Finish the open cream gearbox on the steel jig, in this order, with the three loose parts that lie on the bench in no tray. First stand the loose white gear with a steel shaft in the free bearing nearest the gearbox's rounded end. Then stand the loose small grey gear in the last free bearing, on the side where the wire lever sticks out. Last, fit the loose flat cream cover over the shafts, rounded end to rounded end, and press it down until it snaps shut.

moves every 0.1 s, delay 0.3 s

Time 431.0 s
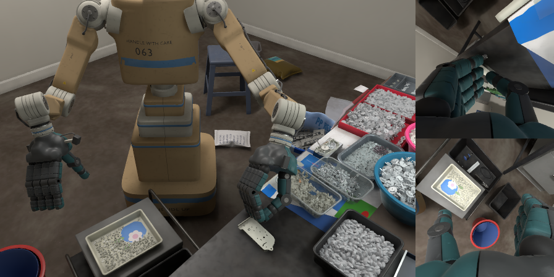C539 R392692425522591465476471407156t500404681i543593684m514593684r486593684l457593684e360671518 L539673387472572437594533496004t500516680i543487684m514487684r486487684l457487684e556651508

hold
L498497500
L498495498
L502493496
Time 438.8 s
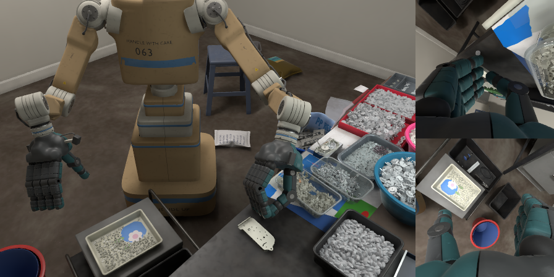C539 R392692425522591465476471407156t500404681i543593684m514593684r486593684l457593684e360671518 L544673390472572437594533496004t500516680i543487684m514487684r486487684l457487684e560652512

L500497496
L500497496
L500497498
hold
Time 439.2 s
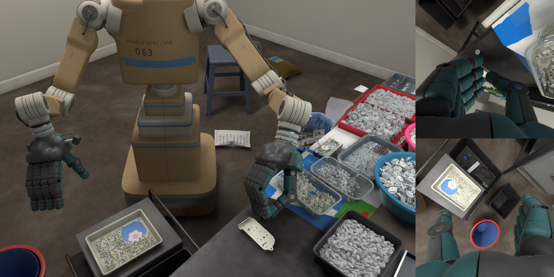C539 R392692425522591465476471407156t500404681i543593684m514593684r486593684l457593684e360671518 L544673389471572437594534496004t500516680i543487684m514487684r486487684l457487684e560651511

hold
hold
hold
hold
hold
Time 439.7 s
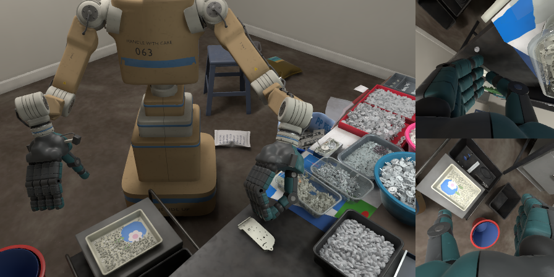C539 R392692425522591465476471407156t500404681i543593684m514593684r486593684l457593684e360671518 L544673388472572437594533496004t500516680i543487684m514487684r486487684l457487684e559650510

hold
L499498504
L499499507
L499499507
L499498505
L499497504
L499498505
L499498505
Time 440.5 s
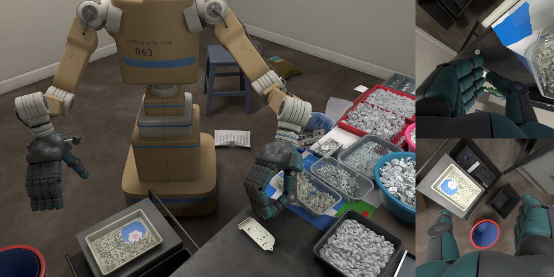C539 R392692425522591465476471407156t500404681i543593684m514593684r486593684l457593684e360671518 L544673390472572437594533496004t500516680i543487684m514487684r486487684l457487684e560651511

L499498504
L499499504
L499499504
L499498504
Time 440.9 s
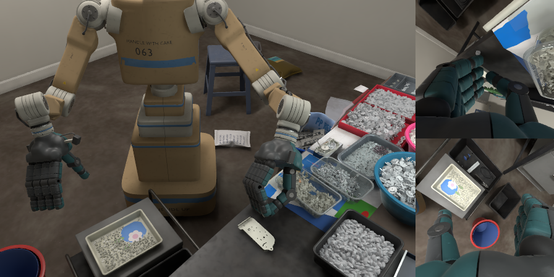C539 R392692425522591465476471407156t500404681i543593684m514593684r486593684l457593684e360671518 L543673391472572436594533496004t500516680i543487684m514487684r486487684l457487684e561652512

L499497503
L499497503
L499498503
hold
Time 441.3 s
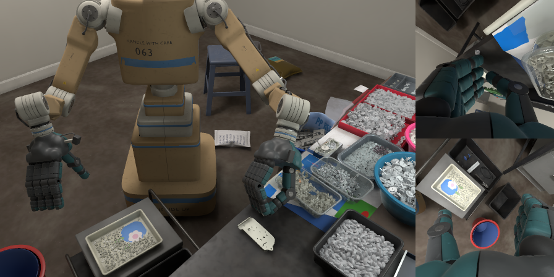C539 R392692425522591465476471407156t500404681i543593684m514593684r486593684l457593684e360671518 L543673392472572437594533496004t500516680i543487684m514487684r486487684l457487684e561653513

L499498502
hold
hold
L500498500
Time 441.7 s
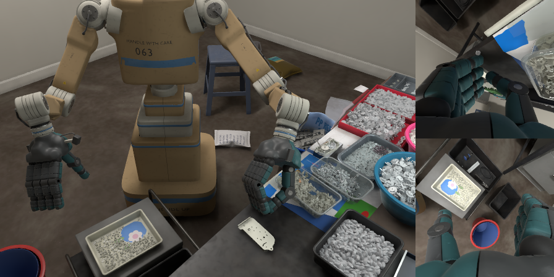C539 R392692425522591465476471407156t500404681i543593684m514593684r486593684l457593684e360671518 L543673393472572437594533496004t500516680i543487684m514487684r486487684l457487684e561653514

L500498498
L500497495
L501496494
hold
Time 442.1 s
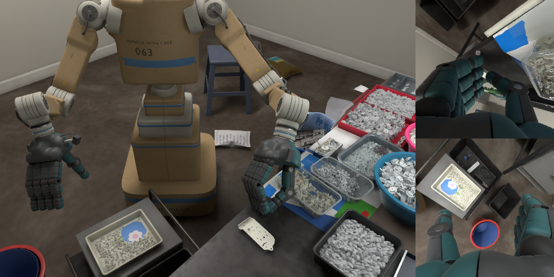C539 R392692425522591465476471407156t500404681i543593684m514593684r486593684l457593684e360671518 L543673393472572437594533496004t500516680i543487684m514487684r486487684l457487684e561653514

hold
hold
hold
hold
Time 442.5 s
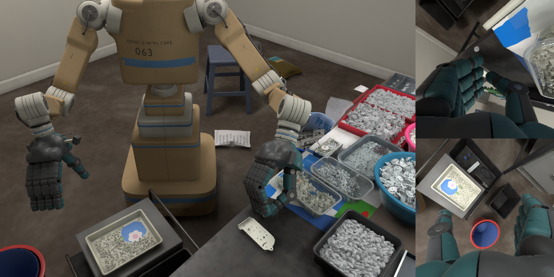C539 R392692425522591465476471407156t500404681i543593684m514593684r486593684l457593684e360671518 L544673391471572437594534496004t500516680i543487684m514487684r486487684l457487684e560652512

hold
L499498501
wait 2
L499498504
L498499507
L499499507
L499498505
L499498503
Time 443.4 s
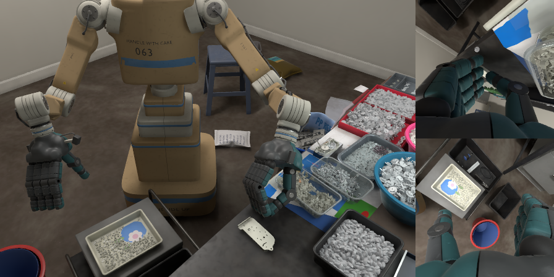C539 R392692425522591465476471407156t500404681i543593684m514593684r486593684l457593684e360671518 L543673391471572437594533496004t500516680i543487684m514487684r486487684l457487684e561652512

hold
L499498502
hold
hold
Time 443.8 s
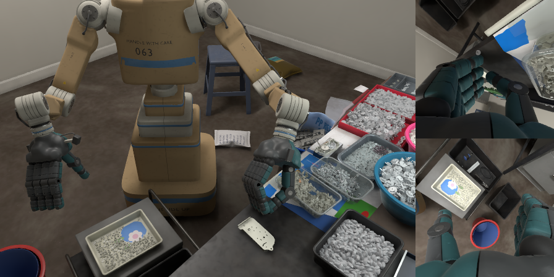C539 R392692425522591465476471407156t500404681i543593684m514593684r486593684l457593684e360671518 L543673393472572437594533496004t500516680i543487684m514487684r486487684l457487684e561653514

hold
L500497500
L500495499
L499487500
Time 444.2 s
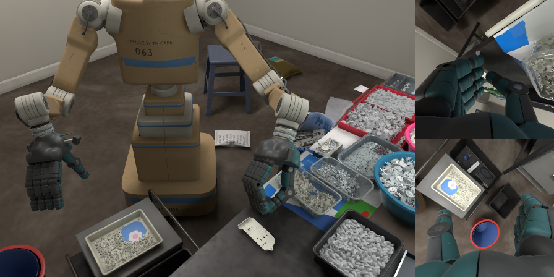C539 R392692425522591465476471407156t500404681i543593684m514593684r486593684l457593684e360671518 L543673393472572437594533496004t500516680i543487684m514487684r486487684l457487684e561653514

L498481503499499499500
L494482511497498496500
L489490520496497494500
L486495525495497493500
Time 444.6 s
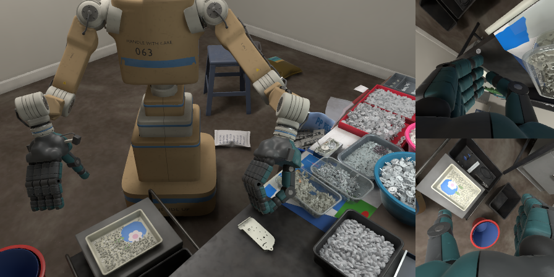C539 R392692425522591465476471407156t500404681i543593684m514593684r486593684l457593684e360671518 L543671393471572437594534496004t500516680i543487684m514487684r486487684l457487684e562652513

L485496526494497493500
L485497526494496493500
L485498525494496492500
L487501522494496491500
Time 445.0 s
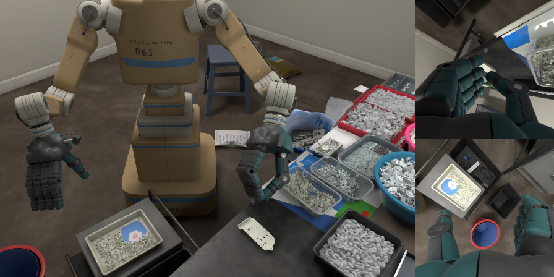C539 R392692425522591465476471407156t500404681i543593684m514593684r486593684l457593684e360671518 L539666400480570432597526498004t500516680i543487684m514487684r486487684l457487684e563657519

L490505517493495491500
L495513508492495490500
L500520500491494488500
L504522497494495491500
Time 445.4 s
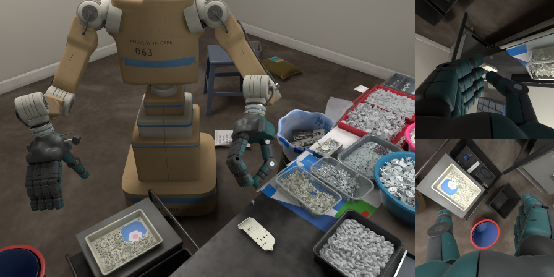C539 R392692425522591465476471407156t500404681i543593684m514593684r486593684l457593684e360671518 L534666410493565424599514502004t500516680i543487684m514487684r486487684l457487684e559668527

L505519497496497495500
L503510498498499498500
hold
hold
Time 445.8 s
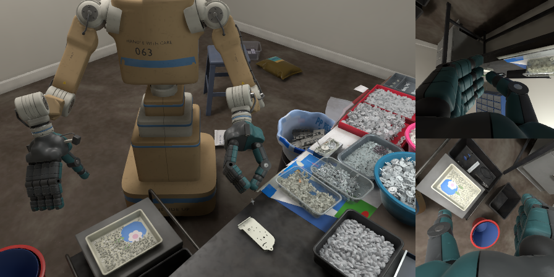C539 R392692425522591465476471407156t500404681i543593684m514593684r486593684l457593684e360671518 L534674411508556418600500509004t500516680i543487684m514487684r486487684l457487684e547680534

hold
L500499501t500505500i500505498m500505498r500505498l500505498
hold
Lt500504500
hold
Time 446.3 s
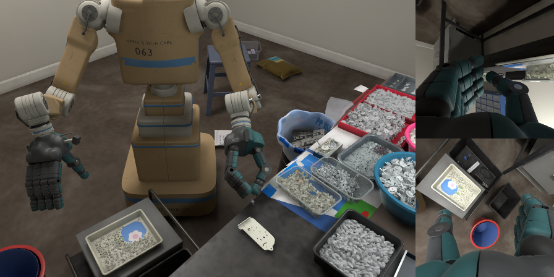C539 R392692425522591465476471407156t500404681i543593684m514593684r486593684l457593684e360671518 L534677410509554417599498510004t500516680i543487684m514487684r486487684l457487684e545681536

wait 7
L501498500
hold
hold
hold
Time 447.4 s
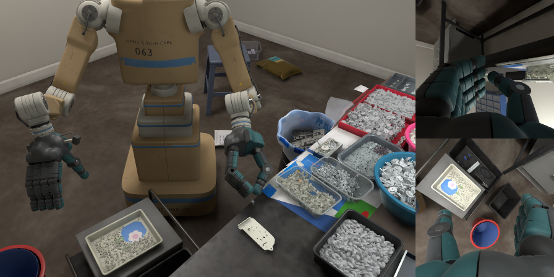C539 R392692425522591465476471407156t500404681i543593684m514593684r486593684l457593684e360671518 L534677410509554417599498510004t500521680i543491682m514491682r486491682l457491682e545681536

L500501499498498499500
L501503497496496499500
L500503496495495499500
L500502496495495499500
L500501497
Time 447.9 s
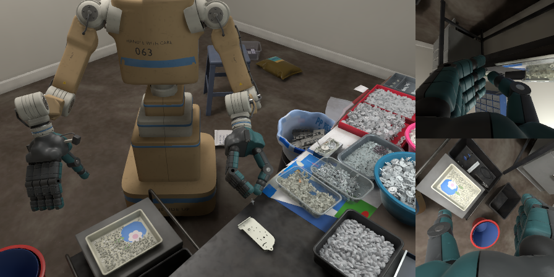C539 R392692425522591465476471407156t500404681i543593684m514593684r486593684l457593684e360671518 L535677410511554416599498511004t500521680i543491682m514491682r486491682l457491682e544682536

L500500498
hold
L500499500
hold
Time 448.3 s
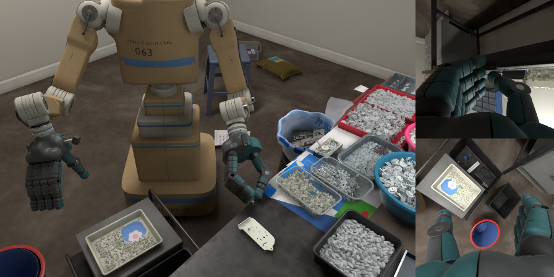C539 R392692425522591465476471407156t500404681i543593684m514593684r486593684l457593684e360671518 L535679408516549414598498517004t500521680i543491682m514491682r486491682l457491682e538684537

L500498500
hold
hold
hold
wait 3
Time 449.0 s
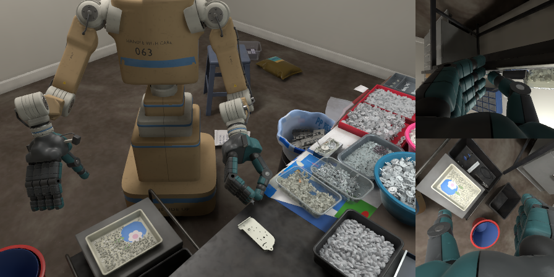C539 R392692425522591465476471407156t500404681i543593684m514593684r486593684l457593684e360671518 L535679407516548414598498517004t500521680i543491682m514491682r486491682l457491682e538684537

hold
hold
L501499500
hold
L501499500
L501498500
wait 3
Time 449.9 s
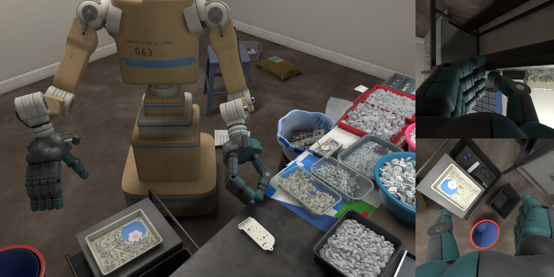C539 R392692425522591465476471407156t500404681i543593684m514593684r486593684l457593684e360671518 L535679406516548414598497517003t500521680i543491682m514491682r486491682l457491682e538684537

hold
hold
hold
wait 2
L500499500
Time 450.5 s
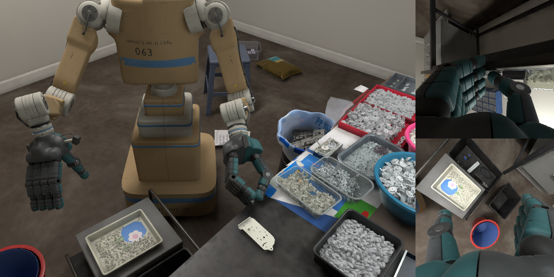C539 R392692425522591465476471407156t500404681i543593684m514593684r486593684l457593684e360671518 L535679406516548414598498517003t500521680i543491682m514491682r486491682l457491682e538684537

hold
hold
hold
hold
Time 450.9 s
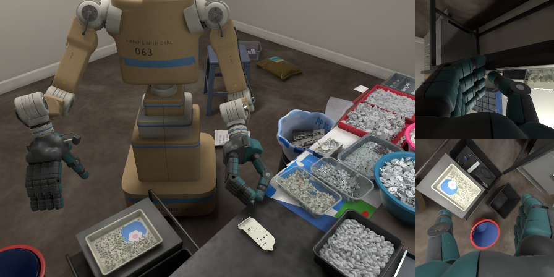C539 R392692425522591465476471407156t500404681i543593684m514593684r486593684l457593684e360671518 L535679406516548414598498517003t500521680i543491682m514491682r486491682l457491682e538684537

Lt500497499
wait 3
Lt500498499
Lt500498500
hold
hold
Lt500498500
hold
Lt500498499
Lt500498499
hold
Lt500498500
hold
hold
Lt500498499
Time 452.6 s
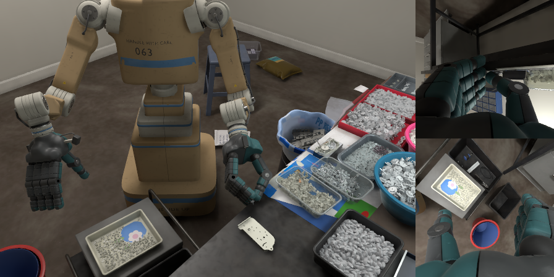C539 R392692425523591465476471407156t500404681i543593684m514593684r486593684l457593684e360671518 L535679406516548414598498517000t500515679i543491682m514491682r486491682l457491682e538684537

hold
hold
Lt500498500
hold
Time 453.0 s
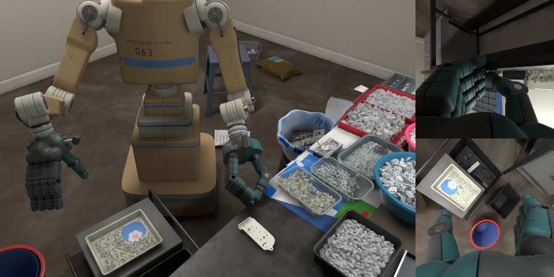C539 R392692425523591465476471407156t500404681i543593684m514593684r486593684l457593684e360671518 L535679406516548414598498517000t500513679i543491682m514491682r486491682l457491682e538684537

hold
hold
Lt500498500
hold
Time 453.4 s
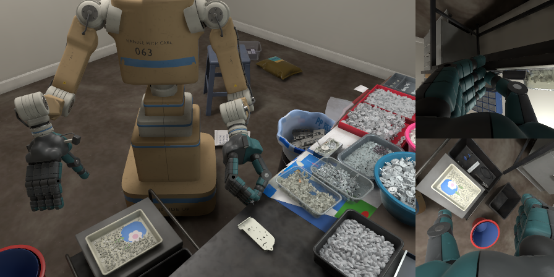C539 R392692425522591465476471407156t500404681i543593684m514593684r486593684l457593684e360671518 L535679406516548414598498517000t500512679i543491682m514491682r486491682l457491682e538684537

hold
Lt500497499
hold
hold
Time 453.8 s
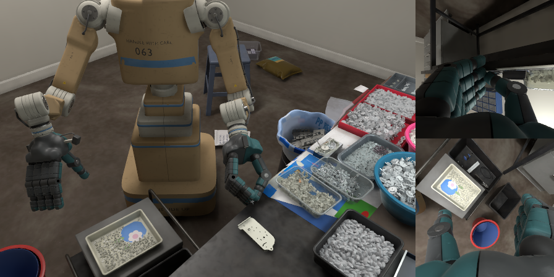C539 R392692425522591465476471407156t500404681i543593684m514593684r486593684l457593684e360671518 L535679406516548414598498517000t500511679i543491682m514491682r486491682l457491682e538684537

Lt500497498
hold
hold
hold
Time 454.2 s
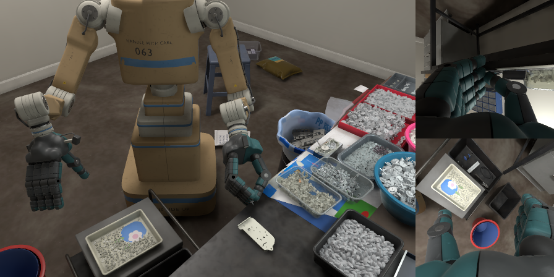C539 R392692425522591465476471407156t500404681i543593684m514593684r486593684l457593684e360671518 L535679406516548414598498517000t500511679i543491682m514491682r486491682l457491682e538684537

Lt500498499
Lt500498500
Lt500499500
hold
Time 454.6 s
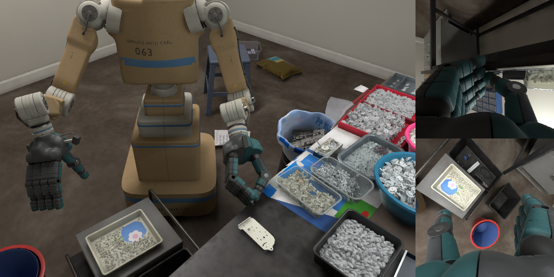C539 R392692425522591465476471407156t500404681i543593684m514593684r486593684l457593684e360671518 L535679406516548414598498517000t500510678i543491682m514491682r486491682l457491682e538684537

L501497501
hold
L500497500t500498499
L500497500
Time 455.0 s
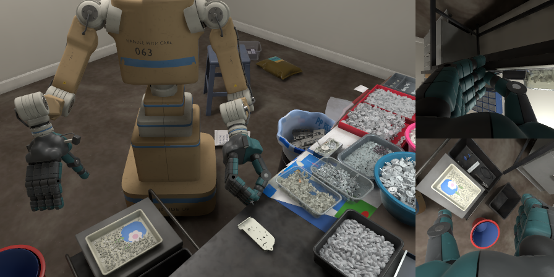C539 R392692425522591465476471407156t500404681i543593684m514593684r486593684l457593684e360671518 L535679406516548414598498517000t500510678i543491682m514491682r486491682l457491682e538684537

L500497501
hold
hold
Lt500497498
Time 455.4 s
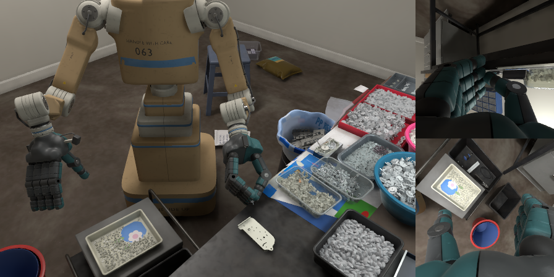C539 R392692425523591465476471407156t500404681i543593684m514593684r486593684l457593684e360671518 L535679406516548414598498517000t500510678i543491682m514491682r486491682l457491682e539684536

hold
hold
Lt500497499
hold
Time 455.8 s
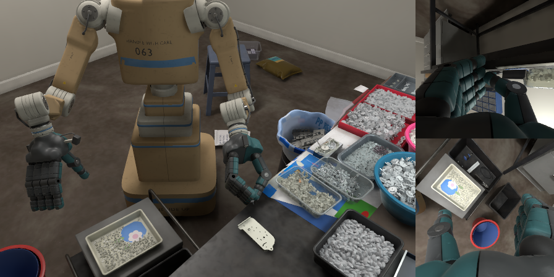C539 R392692425522591465476471407156t500404681i543593684m514593684r486593684l457593684e360671518 L535679406516548414598497517000t500510678i543491682m514491682r486491682l457491682e539684536

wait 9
L500497501
hold
L500495500
L501494500501500500500
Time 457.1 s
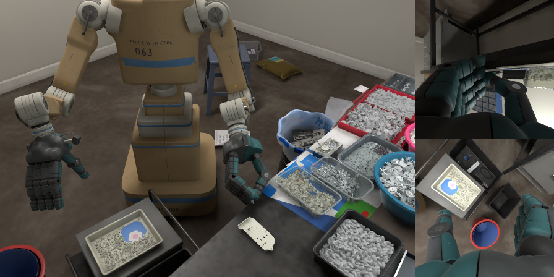C539 R392692425522591465476471407156t500404681i543593684m514593684r486593684l457593684e360671518 L535679406516548414598498517000t500509678i543491682m514491682r486491682l457491682e539684536

L501493500503500501500
L501493499505500501500
L501492498507499502500
L501492497508499502500
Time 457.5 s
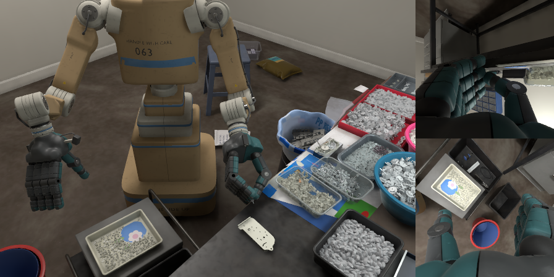C539 R392692425522591465476471407156t500404681i543593684m514593684r486593684l457593684e360671518 L536677406516549414598497517000t500509678i543491682m514491682r486491682l457491682e539683535

L501492497508500502500
L502492497508500502500
L503492497509500503500
L502493497509500503500
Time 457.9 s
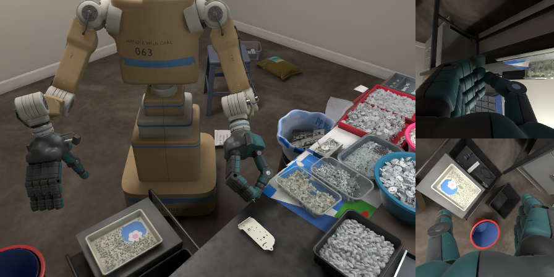C539 R392692425522591465476471407156t500404681i543593684m514593684r486593684l457593684e360671518 L536675405516557419598498518000t500509678i543491682m514491682r486491682l457491682e541679529

L502494496509500502500
L503494496509500502500
L503494496509500503500
L504495496509500503500
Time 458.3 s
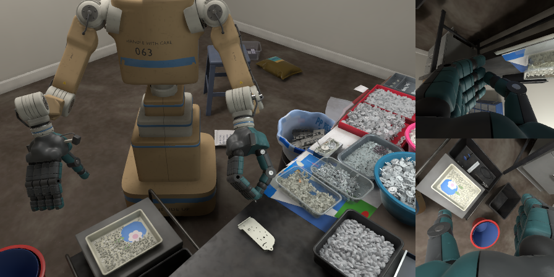C539 R392692425522591465476471407156t500404681i543593684m514593684r486593684l457593684e360671518 L537673403513568428598499518000t500509678i543491682m514491682r486491682l457491682e544672520

L504496495510500503500
L504497495509500502500
L504497495509500502500
L504498495509500502500
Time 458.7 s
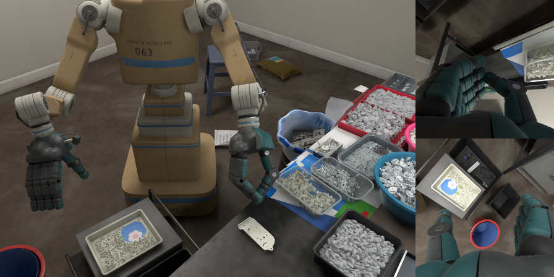C539 R392692425522591465476471407156t500404681i543593684m514593684r486593684l457593684e360671518 L538672402511576436598501517000t500509678i543491682m514491682r486491682l457491682e546663512

L504498495509500503500
L504498495509500503500
L504498495508500502500
L504499496507499501500
